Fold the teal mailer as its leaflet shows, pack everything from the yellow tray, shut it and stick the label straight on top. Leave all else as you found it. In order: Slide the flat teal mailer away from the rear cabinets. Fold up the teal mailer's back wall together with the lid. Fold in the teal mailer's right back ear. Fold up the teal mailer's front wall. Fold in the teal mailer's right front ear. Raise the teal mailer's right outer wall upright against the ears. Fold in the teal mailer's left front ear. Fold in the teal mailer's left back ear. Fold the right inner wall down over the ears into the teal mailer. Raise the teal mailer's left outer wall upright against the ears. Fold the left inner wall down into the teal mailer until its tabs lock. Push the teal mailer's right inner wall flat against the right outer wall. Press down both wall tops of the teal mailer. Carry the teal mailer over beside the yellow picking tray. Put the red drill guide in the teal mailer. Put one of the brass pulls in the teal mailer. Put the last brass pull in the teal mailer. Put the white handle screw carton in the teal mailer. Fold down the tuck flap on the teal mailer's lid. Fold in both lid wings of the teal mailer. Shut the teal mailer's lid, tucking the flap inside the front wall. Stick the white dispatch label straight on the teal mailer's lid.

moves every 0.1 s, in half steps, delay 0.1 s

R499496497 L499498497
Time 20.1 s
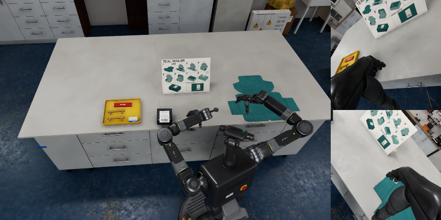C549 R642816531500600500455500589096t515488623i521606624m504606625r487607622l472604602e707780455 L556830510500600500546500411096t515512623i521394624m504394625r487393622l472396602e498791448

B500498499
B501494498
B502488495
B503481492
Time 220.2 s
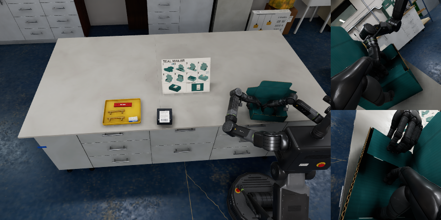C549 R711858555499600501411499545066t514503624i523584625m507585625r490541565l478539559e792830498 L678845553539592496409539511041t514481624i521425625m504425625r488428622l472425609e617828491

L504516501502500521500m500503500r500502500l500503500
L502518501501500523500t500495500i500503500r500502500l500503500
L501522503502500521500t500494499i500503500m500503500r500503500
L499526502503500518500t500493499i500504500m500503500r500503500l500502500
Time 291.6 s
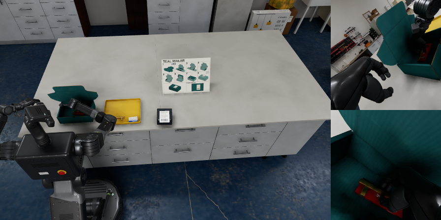C549 R327856558500600502493498600020t515530624i524565625m506563625r490542559l479539554e399821498 L259824537525590534447543427024t515473624i524434625m506434625r490460566l479461560e211822437

R504502495r500498504l500500502
R503500490m500501500r500498503
R503488490r500500502l500500502
R503470490t500493501i500503500m500503500r500500502
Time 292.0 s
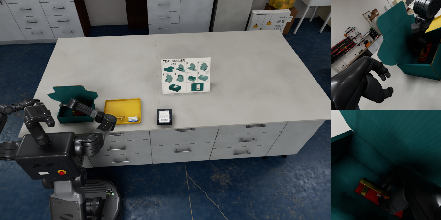C549 R327856557500600502493498600023t516526624i524564626m506564626r490540564l479539557e400821498 L259824537525590534447543427024t515473624i524434625m506434625r490460566l479461560e211822437

R504438474t499497501l500500502e507476513
R512414456t499503500e517470514
R546416466r500501501e541470509
R584434493e568476498
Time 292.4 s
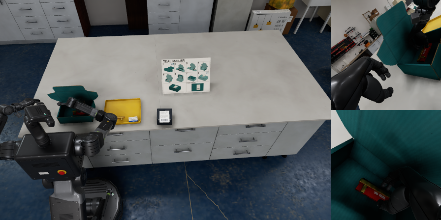C549 R327846552500600502493498600030t515522625i524567626m506567626r490540565l478539559e401818500 L258824537525590534447543427024t515473624i524434625m506434625r490460566l479461560e211822436

R614460504e591486484
R623478501500500500500t500501500e601494473
R626492493502500501500e606498462
R623494490
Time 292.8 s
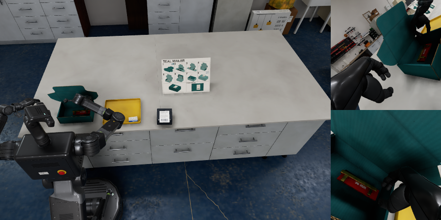C549 R346837552500600502493498600027t515525625i524567626m506567626r490540566l478539559e417815497 L259824537525590534447543427024t515473624i524434625m506434625r490460566l479461560e211822437

R621504483498500499500
R620514479494500498500
R617524474490500499500
R616526471490500499500
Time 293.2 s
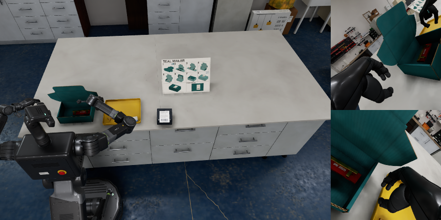C549 R369838549500600501493499600026t515526625i524567626m506567626r490540566l478539559e437814487 L259824537525590534447543427024t515473624i524434625m506434625r490460566l479461560e211822436

R616528469488500498500
R612528470488500498500e578470426
R589520476492500500500
R564514484494500500500
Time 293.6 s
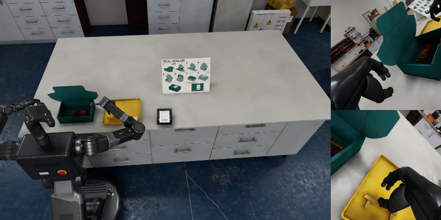C549 R392843543501600494493506600026t515526625i524567626m506567626r490540566l478539559e453811473 L259824537525590534447543427024t515473624i524434625m506434625r490460566l479461560e211822437

R532506491
hold
hold
hold
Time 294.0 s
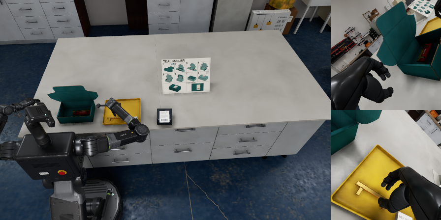C549 R400845540501600491493509599026t515526625i524567626m506567626r490540566l478539559e459808467 L259824537525590534447543427024t515473624i524434625m506434625r490460566l479461560e211822436

hold
R501532498
R501562496
R499570496500498500500
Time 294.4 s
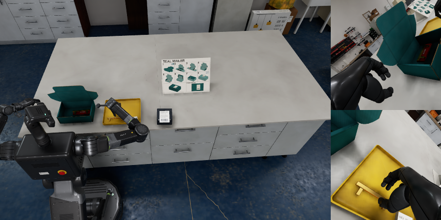C549 R400846541501600491493509599026t515526625i524567626m506567626r490540566l478539559e458808466 L259824537525590534447543427024t515473624i524434625m506434625r490460566l479461560e211822437

R501550498
R500524500
hold
hold
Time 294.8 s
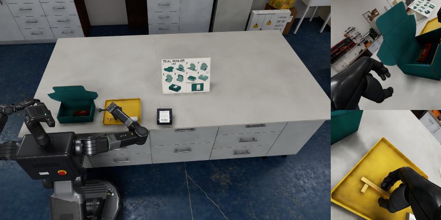C549 R400857540501600491492509599026t515526625i524567626m506567626r490540566l478539559e458812464 L259824537525590534447543427024t515473624i524434625m506434625r490460566l479461560e211822437

R501502498t500504500i500496500m500497500
Rt500506500i500494500m500494500
Rt500506500i500494500
Rt500506500i500494500m500494500
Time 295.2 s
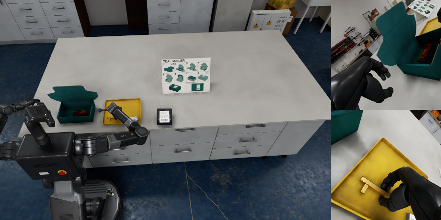C549 R400857540501600492492508599018t515530625i524563626m506563626r490540566l478539559e458812464 L259824537525590534447543427024t515473624i524434625m506434625r490460566l479461560e211822437

Rt500505500i500494500m500494500
Rt500505500i500494500m500494500
Rt500501499i500498499m500499499
Rt501509497i499496498m500497498r500500499
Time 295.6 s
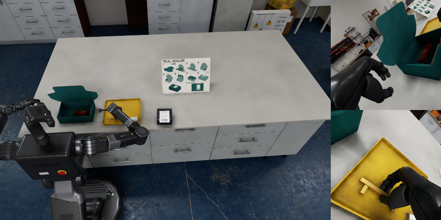C549 R400857540501600492492508599009t515533625i524558626m506558626r490540566l478539559e458812464 L259824537525590534447543427024t515473624i524434625m506434625r490460566l479461560e211822437

Rt502517494i498493497m500494496r500500497l501500497
Rt502522492i498490497m499491496
Rr500500497
Rm499491496r500500497l501501498
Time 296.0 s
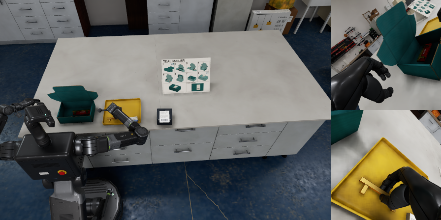C549 R400858540501600491492509599007t515536624i524557626m506558625r490540563l479539557e458812464 L259824537525590534447543427024t515473624i524434625m506434625r490460566l479461560e211822437

R501500498i498490496l501501498
Rr500500497l500500498
Rr500500497l500500498
hold
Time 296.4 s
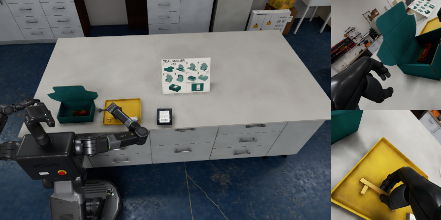C549 R400858540501600491492509599007t515535624i524557625m506558625r491540560l479540554e458812464 L259824537525590534447543427024t515473624i524434625m506434625r490460566l479461560e211822437

R501498498r500501497l500501498
R500486500
R500470500
R499442502r499501499l500501499
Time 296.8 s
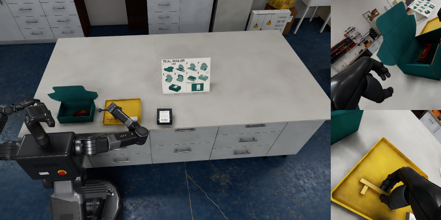C549 R400857540501600491492509599007t515535624i524557625m506558625r491541557l479541552e458812464 L259824537525590534447543427024t515473624i524434625m506434625r490460566l479461560e211822437

R500426500
R500440500
Rr500501499
hold
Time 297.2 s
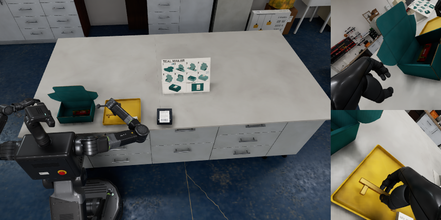C549 R400846540501600491492509599007t515535624i524557625m506558625r490542557l478541551e459808466 L259824537525590534447543427024t515473624i524434625m506434625r490460566l479461560e211822437

R501498498
hold
R480484496499500504500
R445460495498500514500
R413442502498500518500
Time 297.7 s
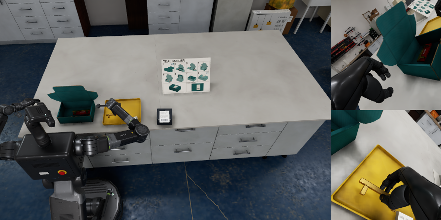C549 R400845540501600491492509599007t515535624i524557625m506558625r490542556l478542551e458808467 L259824537525590534447543427024t515473624i524434625m506434625r490460566l479461560e211822437

R402442518498498518500
R403454537500498513500e435508574
R405468556500500506500e420502582
R400480551
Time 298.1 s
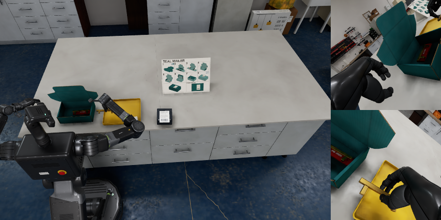C549 R381835543489599490490509599007t515536624i524557625m506558625r490542556l478542551e449811478 L259824537525590534447543427024t515473624i524434625m506434625r490460566l479461560e211822437

R392490525
R383498499
R380500490
R380500488502502501500
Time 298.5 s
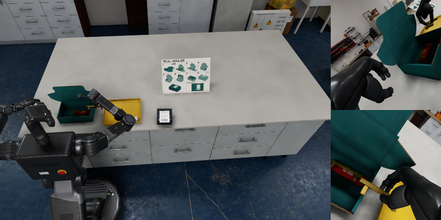C549 R360833550489599490490509599007t515536624i524557625m506558625r490542556l478542551e432812492 L259824537525591534447542427024t515473624i524434625m506434625r490460566l479461560e211822437

R380500490
R392518489
R410546486e431518512
R443576480e462532494
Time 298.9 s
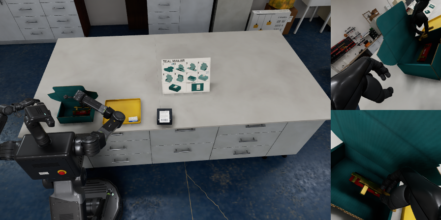C549 R337835548489599490491509599007t515536624i524557625m506558625r490542556l478542551e413814499 L258824537525590534447543427024t515473624i524434625m506434625r490460566l479461560e211822436

R479590473e496544480
R505584472t504520492e513544473
R510568482e515534478
R506542494
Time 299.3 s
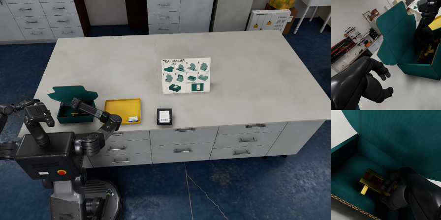C549 R329851544489599490491509599007t515536624i524557625m506558625r490542556l478542551e410821497 L259824537525590534447543427024t515473624i524434625m506434625r490460566l479461560e211822437

R503526499
R503510499
R503504499
hold
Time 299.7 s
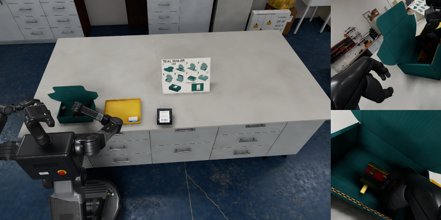C549 R330857544488599491491508599007t516536624i524557626m506557625r490542556l478542551e411824495 L258824537525590534447543427024t515473624i524434625m506434625r490460566l479461560e211822437

hold
hold
Rt502515495i498492497m500494497
Rt500505498i499497499m500498499
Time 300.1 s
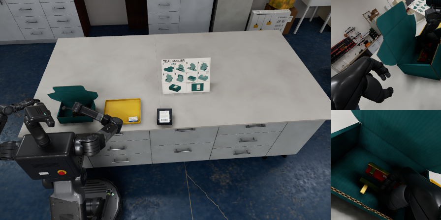C549 R330857543489599491491508599007t516536624i524557626m506557625r490542556l478542551e411824495 L259824537525590534447543427024t515473624i524434625m506434625r490460566l479461560e211822437

Rt500499500i500501500m500501500
Rt500499500i500502500m500502500
Rt500499500i500502500m500503500
Rt500499500i500503500m500504501
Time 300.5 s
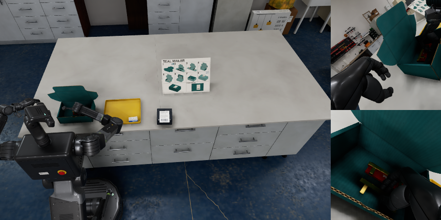C549 R330857543488599491491508599010t515533624i524559626m506557624r490542556l478542551e411824495 L259824537525590534447543427024t515473624i524434625m506434625r490460566l479461560e211822437

Rt500496500i500505500m500507501r500499501l500499501
Rm500508502r500497503l500499504
Rm500509502r500498506l500499503
Rm500509502l501499506
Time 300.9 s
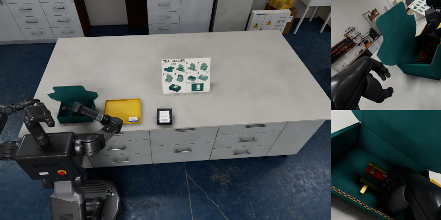C549 R330857543488599491491508599018t515529624i524564626m506560624r490540558l478540553e411824495 L259824537525590534447543427024t515473624i524434625m506434625r490460566l479461560e211822437

Rr500500503
Rm501507502r500500502
R503498499m501506502r500500502l500500502
R503488499t500501500r500500502
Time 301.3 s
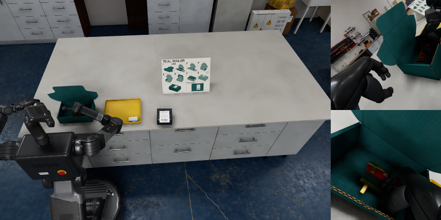C549 R330857543488599491491508599021t515529624i524564626m506565625r490540563l479540558e411824495 L259824537525590534447543427024t515473624i524434625m506434625r490460566l479461560e211822437

R503468499r500500502
R503430499m499500500r500500502
R508402502m500496499
R534406525m500495499l500499500
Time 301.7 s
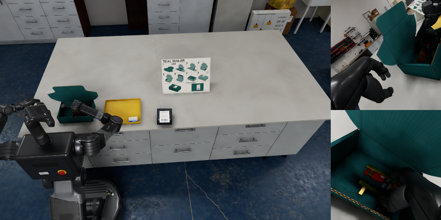C549 R330849543488599491491508599022t515530624i524564626m506569626r490540565l478540559e410822496 L259824537525590534447543427024t515473624i524434625m506434625r490460566l479461560e211822437

R562436549500498500500t500497500i500503500m500499499
R573464548501488498500t500491500i500509500m500507500
R564480530504478499500t500486500i500514500m500513500
R550488509507466498500t500483500i500517500m500517500e555486486
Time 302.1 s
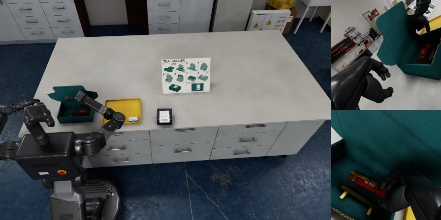C549 R341838551490599490486508599030t515524625i524570626m507570626r490540566l478539559e415815498 L259824537525590534447543427024t515473624i524434625m506434625r490460566l479461560e211822437

R544494499509462499500t500482500i500517500m500517500e556488482
R539494495509458497500t500484500i500515500m500516500
R541496496509458497500
R541496496509460499500m500507499
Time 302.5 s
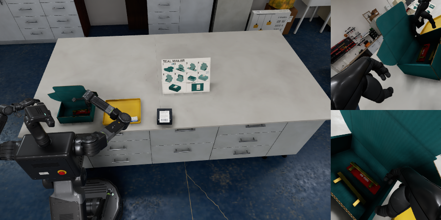C549 R349837552494600494461503592072t515504625i524591626m507590626r490540566l478539559e426813495 L259824537525590534447543427024t515473624i524434625m506434625r490460566l479461560e211822436

R542498494509460499500m499504499
R542496494507458498500t500499500m500501500
R542496494508458496500m500499500
R542496494509458499500
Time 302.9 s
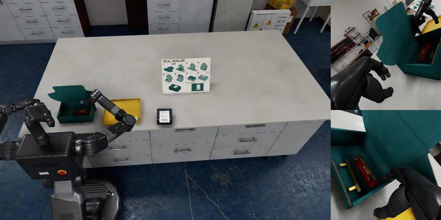C549 R357836551496600498437499578078t515500625i524593626m506595625r490540566l478539559e435811490 L259824537525590534447543427024t515473624i524434625m506434625r490460566l479461560e211822437

R546498493509460499500
R571502487505460497500
R599508479501460496500
R620514473499460496500
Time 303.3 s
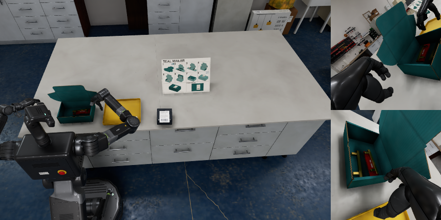C549 R368837550498600502418498558078t515500625i524593626m506594625r490540566l478539559e442810485 L259824537525590534447543427024t515473624i524434625m506434625r490460566l479461560e211822437

R620514473499460496500
R619514474497460495500
R617514474497460495500
R617512474499462496500
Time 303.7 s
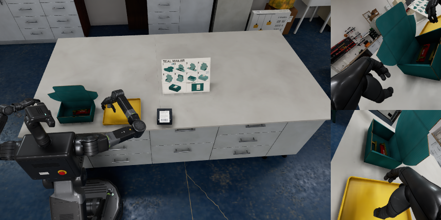C549 R392840544501600501406500534078t515500625i524593626m506594625r490540566l478539559e453808475 L259824537525590534447543427024t515473624i524434625m506434625r490460566l479461560e211822437

R617514474499460496500
R617514474497460495500
R617514474497460495500e518478483
R617514474499460496500e515480486
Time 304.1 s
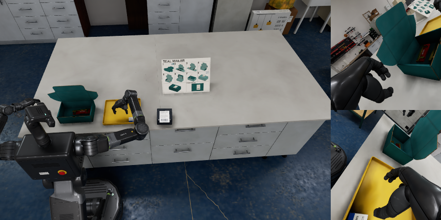C549 R415843539503600500400503508078t515500625i524593626m506594625r490540566l478539559e458805469 L259824537525590534447543427024t515473624i524434625m506434625r490460566l479461560e211822437

R613512475499462496500
R577508482499474496500
R543504490499486497500
R514500496499494497500
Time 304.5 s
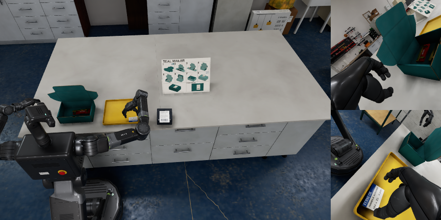C549 R434845535505600501401505487078t515500625i524593626m506594625r490540566l478539559e461802466 L259824537525590534447543427024t515473624i524434625m506434625r490460566l479461560e211822437

hold
hold
hold
hold
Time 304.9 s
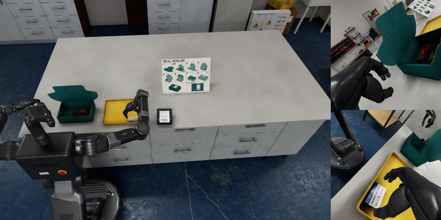C549 R435845535506600500401506485078t515500625i524593626m506594625r490540566l478539559e461802467 L259824537525590534447543427024t515473624i524434625m506434625r490460566l479461560e211822436

hold
R498498499
hold
R498498499
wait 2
R499532497500500508500
R499562496500500515500
R502572494498500512500
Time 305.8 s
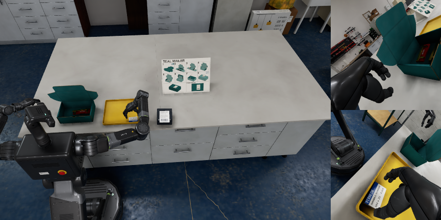C549 R435849535503600500401503485078t515500625i524593626m506594625r490540566l478539559e460803467 L259824537525590534447543427024t515473624i524434625m506434625r490460566l479461560e211822437

R501550498
R501526498
R498508499500500500500
hold
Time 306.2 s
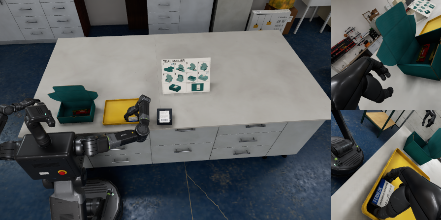C549 R435858534499600500401499485078t515500625i524593626m506594625r490540566l478539559e459807466 L259824537525590534447543427024t515473624i524434625m506434625r490460566l479461560e211822437

Rt500502500i500499500m500497500
Rt500504500i500496500m500495500
Rm500495500
Rt500504500i500496500m500495500
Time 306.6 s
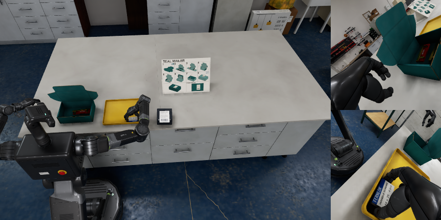C549 R435858534499600499401499485073t515502625i524590626m506590625r490540566l478539559e459807466 L259824537525590534447543427024t515473624i524434625m506434625r490460566l479461560e211822437

Rt500504500i500496500m500495500
Rt500504500i500496500m500495500
Rt500499500i500496500m500500501
Rt500501500i500501500m500499500
Rt500506501i499499500m500498500r500500499
Rt500512500i499497500m500496499r500500497l501501498
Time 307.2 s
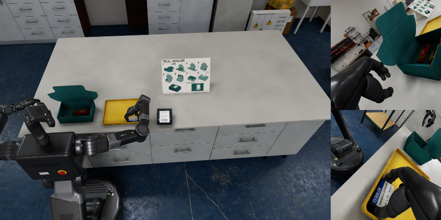C549 R435858534499600500401499485068t515503624i524587626m506586626r490540566l478539559e459807466 L259824537525590534447543427024t515473624i524434625m506434625r490460566l479461560e211822437

Rt500513500i499495500m500494499l501501497
Ri500495500r500500497
Ri500494500m500493499r500500497l501500498
Rr500500497l501500498
R499498497t500512500r500500497l500500498
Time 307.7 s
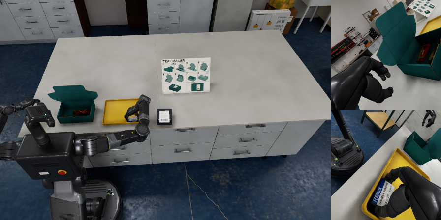C549 R435858534499600500401499485065t515505625i524586626m506586625r490540562l479540556e459807466 L259824537525590534447543427024t515473624i524434625m506434625r490460566l479461560e211822437

R501486498
R501470498r500501497l500500498
R500442500
R498428499l500501498
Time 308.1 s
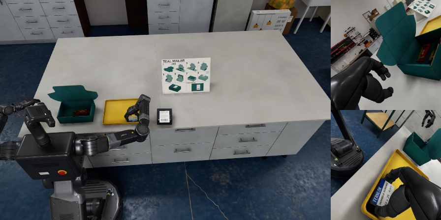C549 R435856534499600499401499485065t515505625i524585626m507585625r490540559l479540554e459806466 L259824537525590534447543427024t515473624i524434625m506434625r490460566l479461560e211822437

R500442500
Rt501512500r499501499l500501499
hold
hold
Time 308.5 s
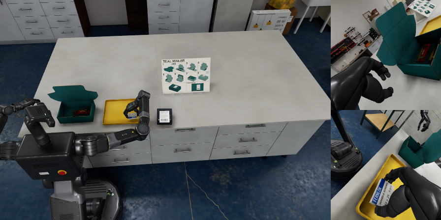C549 R435846534499600500401499485065t515505625i524585626m507585625r490541557l478541552e460803467 L259824537525590534447543427024t515473624i524434625m506434625r490460566l479461560e211822437

Rr500501499l500501499
R494496498500502500500
R469480505500516500500
R441464513500532500500
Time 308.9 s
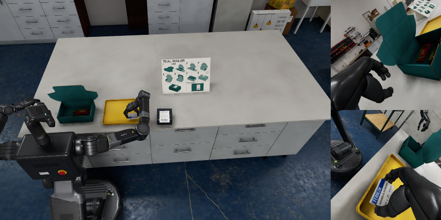C549 R435846534499600499401499485065t515505625i524585626m507585625r490542556l478542551e460803467 L259824537525590534447543427024t515473624i524434625m506434625r490460566l479461560e211822437

R424454516500540500500e509488492
R419454517500542500500e508484494
R411462516502540501500e502492501
R400472517502540501500
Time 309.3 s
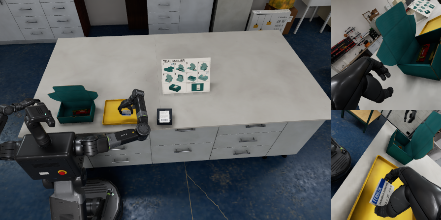C549 R422839538499600499400499509065t515505625i524585626m507585625r490542556l478542551e461802465 L259824537525590534447543427024t515473624i524434625m506434625r490460566l479461560e211822437

R388482517502540501500
R381488517500540500500
R378490514499538502500
R378490514499538502500
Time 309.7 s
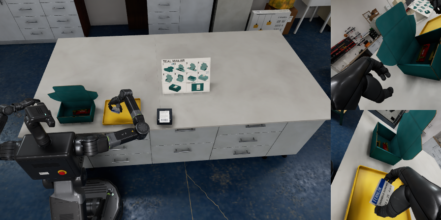C549 R401835541500600500406499535065t515505625i524585626m507585625r490542556l478542551e459803469 L259824537525590534447543427024t515473624i524434625m506434625r490460566l479461560e211822436

R380490515502538501500
R380492515502538501500
R386494508502540501500
R394496503500542500500
